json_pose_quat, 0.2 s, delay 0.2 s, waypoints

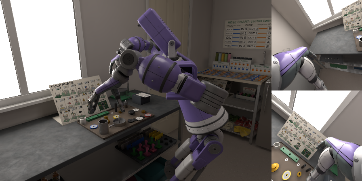R 482 -197 330, 0 0 -100, 86 -50 0, 96, tips 15 -10 124, 24 101 125, 6 104 125, -10 40 66. L 329 452 322, 0 0 -100, -100 -9 0, 96, tips 15 12 123, 21 -106 124, 4 -106 125, -13 -107 122. Base. Camera 80 1129 611, 19 -94 -29, -98 -18 -3
{"right": {"position": [0.482, -0.197, 0.330], "rotation": [0.001, -0.867, -0.498, -0.001], "gripper": 0.096, "thumb": [0.015, -0.010, 0.124], "index": [0.024, 0.101, 0.125], "middle": [0.006, 0.104, 0.125], "ring": [-0.010, 0.040, 0.066]}, "left": {"position": [0.329, 0.452, 0.322], "rotation": [0.000, 0.737, -0.676, 0.000], "gripper": 0.096, "thumb": [0.015, 0.012, 0.123], "index": [0.021, -0.106, 0.124], "middle": [0.004, -0.106, 0.125], "ring": [-0.013, -0.107, 0.122]}, "base": [0.000, 0.000, 0.000]}

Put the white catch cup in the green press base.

{"right": {"position": [0.550, -0.140, 0.254], "rotation": [0.000, -0.841, -0.541, -0.001], "gripper": 0.060, "thumb": [0.015, 0.010, 0.124], "index": [0.024, 0.084, 0.126], "middle": [0.006, 0.084, 0.125]}, "left": {"position": [0.329, 0.452, 0.321]}, "base": [-0.001, 0.000, 0.000]}
